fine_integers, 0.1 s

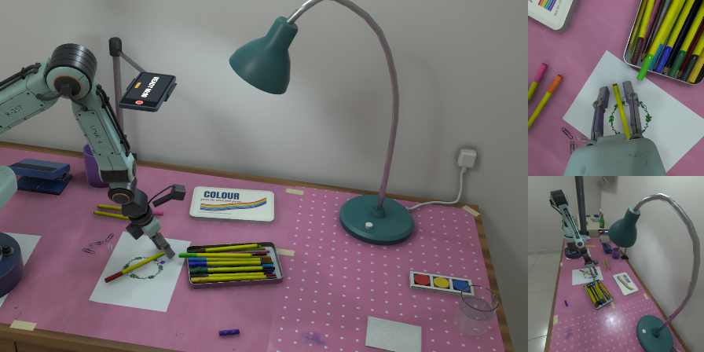R 331 136 21, 27 32 -91, 76 -65 0, 24. Camera 615 -853 879, -8 83 -55, 99 14 7
33068,13621,2130,-26314,-12202,-5841,2444

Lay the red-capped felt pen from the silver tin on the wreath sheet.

33068,13621,2830,-26318,-12201,-5832,2446
